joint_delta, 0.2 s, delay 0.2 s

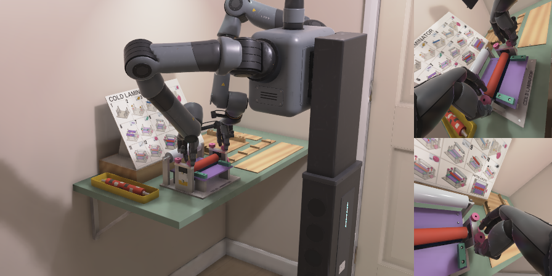R joints 114 18 -136 116 -114 58 -14, 388 -122 128, 0 0 -100, 78 -63 -1, 32, tips 17 22 123, 26 71 124, 6 71 125, -13 40 66. L joints 78 66 -129 129 -10 -36 103, 389 85 127, -1 -1 -100, -78 62 0, 32, tips 17 -22 123, 26 -71 125, 6 -72 125, -13 -40 67. Torso joints 759. Base. Camera -740 1518 799, 56 -77 -31, -80 -59 0

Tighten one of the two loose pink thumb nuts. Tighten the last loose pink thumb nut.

R520482486534419482502501t500500500i499499500m500500500r500500500 L466490524529528384537499t500500500i501500500m500499499r500500500 B500500500
